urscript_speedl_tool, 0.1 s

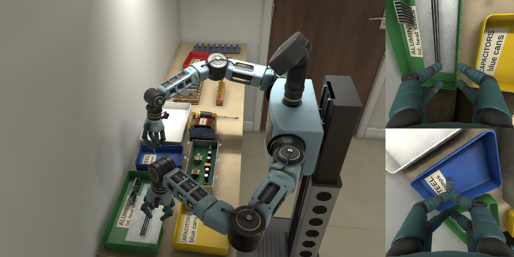R -211 961 1064, -12 98 -17, 82 0 -57, 0, tips 19 -5 130, 19 5 130, -19 4 131, -19 -5 130. L -165 953 710, -17 98 3, 97 18 -14, 26, tips 18 21 131, 19 -21 131, -19 -21 131, -19 21 131. Base. Camera 1069, -3 64 77, 100 5 0

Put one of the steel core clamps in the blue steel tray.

speedl(in_tool([0.027, 0.002, 0.137, 0.00, 0.00, 0.00]), a=5) # right
rq_move(254) # right
set_thumb([0.000, 0.000, 0.000]) # right
set_index([0.000, 0.000, 0.000]) # right
set_middle([0.000, 0.000, 0.000]) # right
set_ring([0.000, 0.000, 0.000]) # right
speedl(in_tool([0.000, 0.000, 0.000, 0.00, 0.00, 0.00]), a=5) # left
rq_move(196) # left
set_thumb([0.000, 0.000, 0.000]) # left
set_index([0.000, 0.000, 0.000]) # left
set_middle([0.000, 0.000, 0.000]) # left
set_ring([0.000, 0.000, 0.000]) # left
set_base([0.000, 0.000, 0.00])
